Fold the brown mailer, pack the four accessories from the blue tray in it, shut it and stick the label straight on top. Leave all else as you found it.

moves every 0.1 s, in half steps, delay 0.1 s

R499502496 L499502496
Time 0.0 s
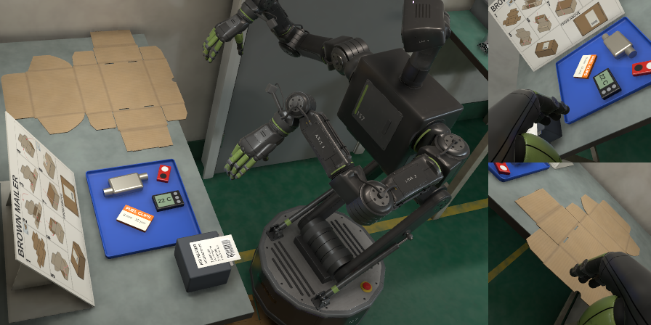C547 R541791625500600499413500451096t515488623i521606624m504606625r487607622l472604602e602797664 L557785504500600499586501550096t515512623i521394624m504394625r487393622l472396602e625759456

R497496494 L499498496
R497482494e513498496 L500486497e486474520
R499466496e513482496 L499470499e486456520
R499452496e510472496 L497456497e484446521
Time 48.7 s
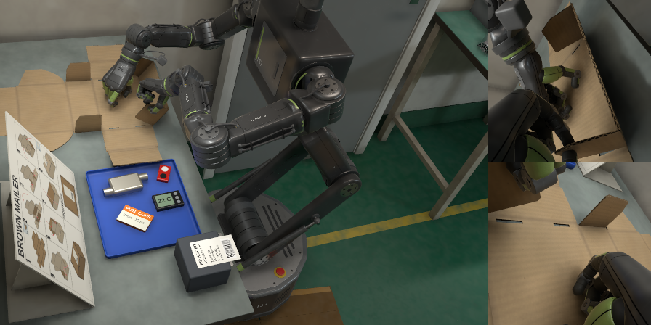C547 R462828594498600500452499412022t516521605i517572606m506544573r490541564l479539558e529798656 L482811569465591477553499415000t516464606i519449608m506457565r490460558l479460552e530755481

L452528483500500503500e481504544
L463528486e481508546
L476520490m500499499r499499499l500499499
L486512491500498500500
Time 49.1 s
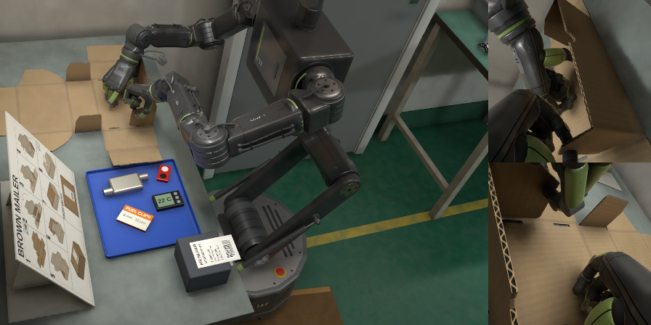C547 R462828594498600500452499412022t516521605i517572606m506544573r490541564l479539558e529798657 L474816566464591478553500415000t517464606i519449608m506456563r490459557l478459551e530756481

L492506494
Lr500499499
L500502497500500500500
hold
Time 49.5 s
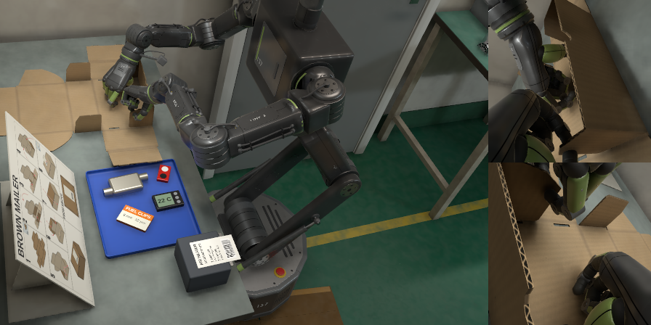C547 R462828594498600500452499412022t516521605i517572606m506544573r490541564l479539558e529798657 L474816566464591478553500415000t517464606i519449608m506455563r490458556l478458551e530756481

L496506496
hold
hold
hold
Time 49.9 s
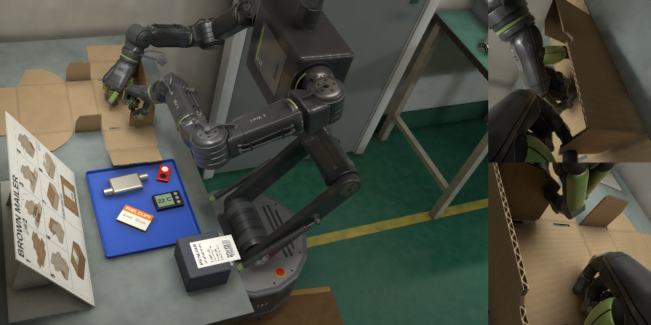C547 R462828594498600500452499412022t516521605i517572606m506544573r490541564l479539558e529798657 L474816566464591478553500415000t517464606i519449608m506455563r490457556l478458551e530756481

L500502497500500500500
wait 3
Lt503488494i502509493
Lt501495497i501504497
Lt500501500i500499500
L496508496t500503500i500498500
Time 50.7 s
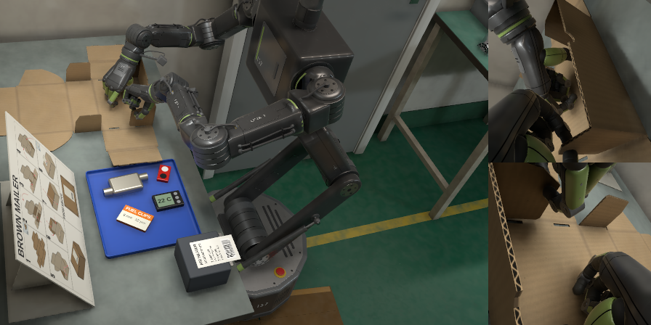C547 R462828594498600500452499412022t516521605i517572606m506544573r490541564l479539558e529798657 L474815566464591478552501415000t517465606i519449607m506455563r490457556l478458551e530756481

Lt500505500i499495500
Lt499513500i497483500m500501504r500502502l500501501
Lt500510501i498484500m500501506r500502506l501502505
Lt500505500r500501505l500502504
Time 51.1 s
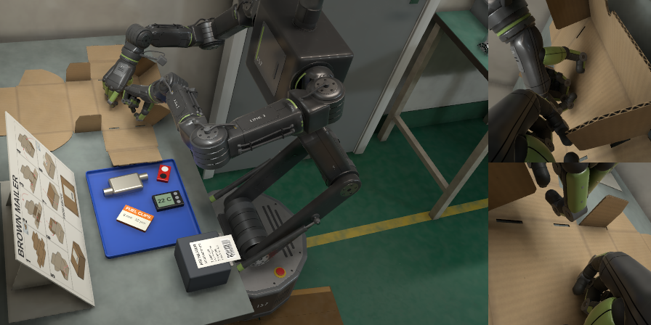C547 R462828594498600500452499412022t516521605i517572606m506544573r490541564l479539558e529798657 L474815566464591478553500415012t516474606i518438608m506455565r490459557l478459551e530756481

L496504496t501499500m500500506r500500503l501502504
L472486486499498499500m500500505r500500502l501501504
L439462470m500501505r500500502l501501504
L413460462r500500502l500500503
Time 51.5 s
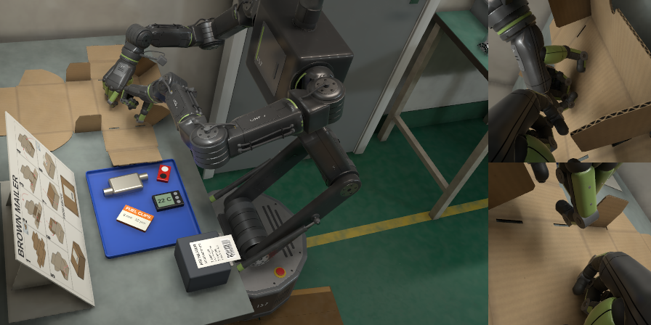C547 R462828594498600500452499412022t516521605i517572606m506544573r490541564l479539558e529798657 L470813565464591477553499415016t517475606i517431608m506456572r490459562l479461557e529752481

L401478462r500500502
L396492468501500501500r500500502e468478570
L393498468r500500502
L407498471r500500502
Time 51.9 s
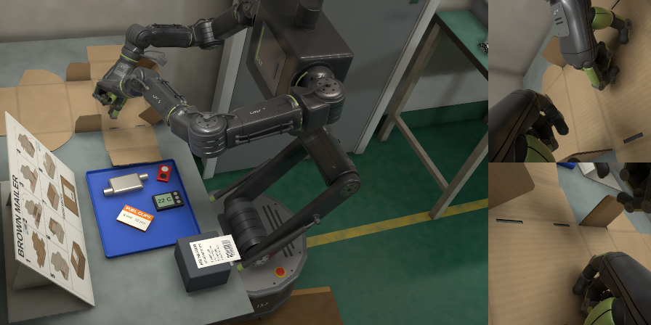C547 R462828594498600500452499412022t516521605i517572606m506544573r490541564l479539558e529799657 L449807557465591477553499415016t517475606i517431608m506457574r490459564l478461559e526747487

L432502477e478522580
L462504487e484524569
hold
L499504496
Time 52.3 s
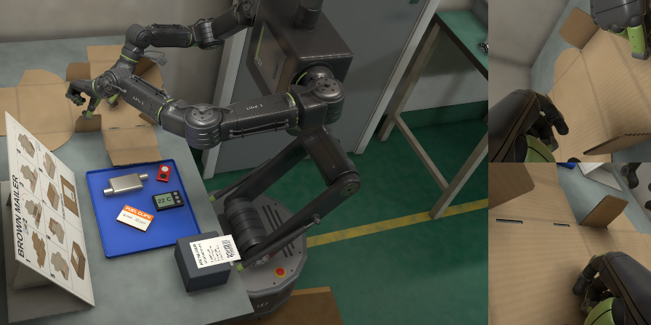C547 R462828594498600500452499412022t516521605i517572606m506544573r490541564l479539558e529798657 L437807554465591477553500415016t517475606i517431608m506457574r490459566l478461559e525751492

hold
hold
hold
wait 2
L500504497
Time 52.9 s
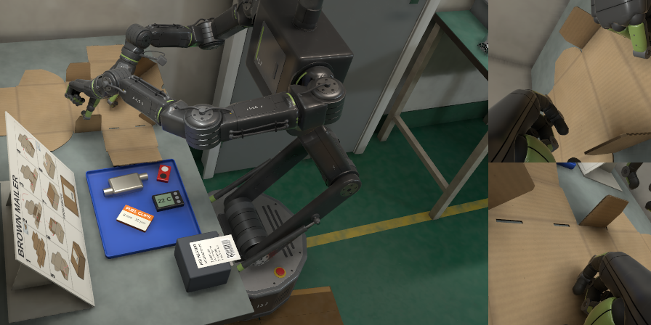C547 R462828594498600500452499412022t516521605i517572606m506544573r490541564l479539558e529798657 L437807554464591477553500415016t517475606i517431608m506457574r490459566l478461559e525751492

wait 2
L501528496
L504550493
L503552492
L501536493
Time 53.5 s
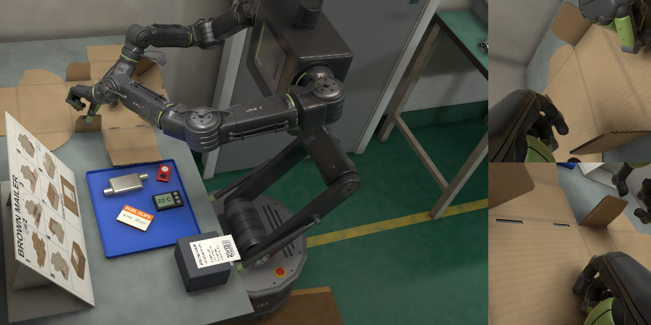C547 R462828594498600500452499412022t516521605i517572606m506544573r490541564l479539558e529798657 L438814553464591477553500415016t517475606i517431608m506457574r490459566l478461559e525755492

L501522496
L500510497
hold
Lt500495500i500505500
hold
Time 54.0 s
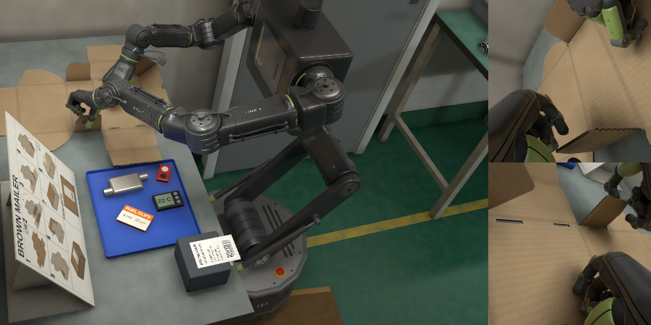C547 R462828594498600500452499412022t516521605i517572606m506544573r490541564l479539558e529798657 L438816553464591477553500415015t517475606i517431608m506457574r490459566l478461559e525756493

hold
Li500505500
Lt500499500
Lt500499500i500505500
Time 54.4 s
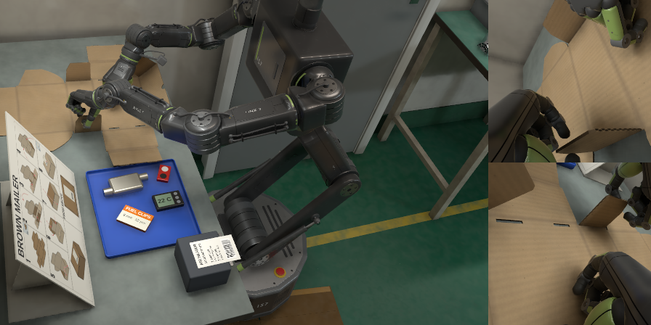C547 R462828594498600500452499412022t516521605i517572606m506544573r490541564l479539558e529798657 L438816553464591477553500415007t517470606i518437608m506457574r490459566l478461559e525756493

Lt500497500i501505500
Lt500496500i501505500
Li500505500
Lt500497500i500505500
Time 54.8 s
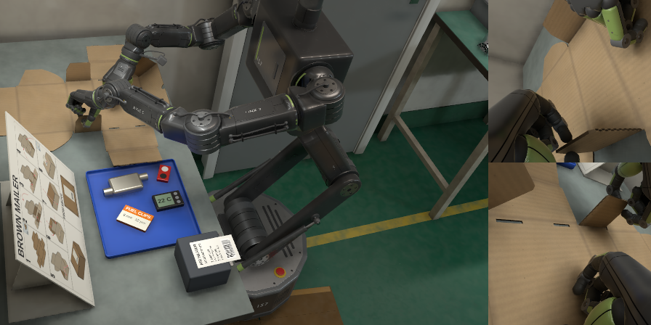C547 R462828594498600500452499412022t516521605i517572606m506544573r490541564l479539558e529798657 L438816553464591477553500415001t517466607i519443608m506457574r490459566l478461559e525756493

Lt500497500i500505500
Lt500497500
Lt500497500i500501500
Lt501497497i501504497r500500499
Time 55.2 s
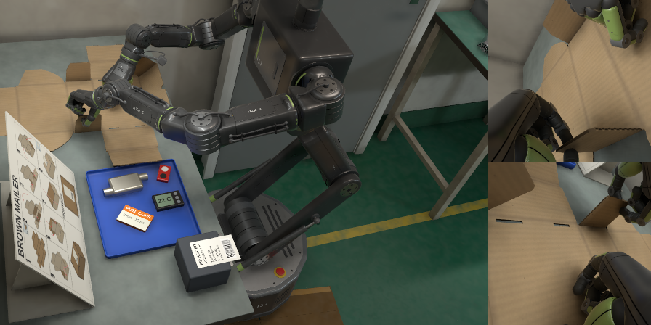C547 R462828594498600500452499412022t516521605i517572606m506544573r490541564l479539558e529798657 L438816553464591477553500415000t517464607i519447609m506457574r490459566l478461559e525756493

Lt501493495i502509494m500500497r500500497l501499498
Lt502489492i503512491
L503502497i502512492m500500497r500500497l501499497
L518490504i503512492m500500497r500500497
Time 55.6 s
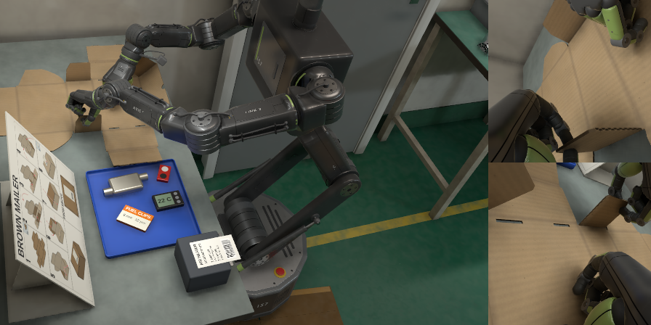C547 R462828594498600500452499412022t516521605i517572606m506544573r490541564l479539558e529798657 L438816553464591477553500415000t518463606i519448608m507457571r490459563l479460557e526756492

L534478512t501489494m500500497l500500498
L547478516m500500497r500500497l500500498
L554482515m500500497l500500498
L556490515
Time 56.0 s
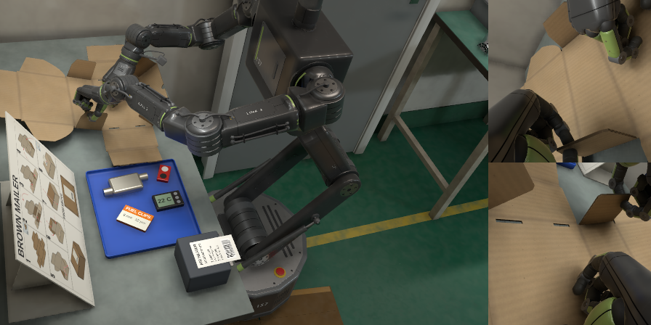C547 R462828594498600500452499412022t516521605i517572606m506544573r490541564l479539558e529798657 L445811556464590477553500415000t517463606i519448608m507457568r490459560l479460555e527753487

L556500515t503488493m500500497r500499497l500499498
L558510516
L558518513
L555528513m500499498r500499498l500499498
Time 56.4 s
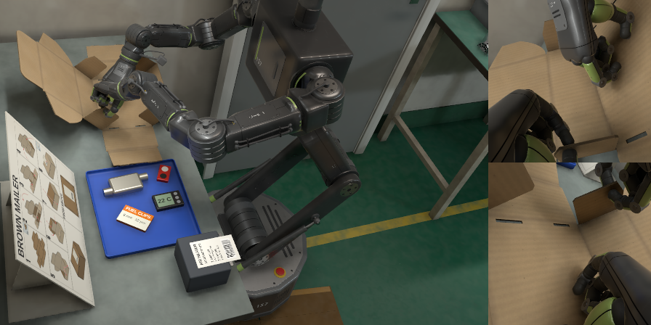C547 R462828594498600500452499412022t516521605i517572606m506544573r490541564l479539558e529798657 L456810560463590478553501415000t517463606i519448608m507457565r490459557l478459552e529755482

L549534510
L537536509
L523532506
L508524503
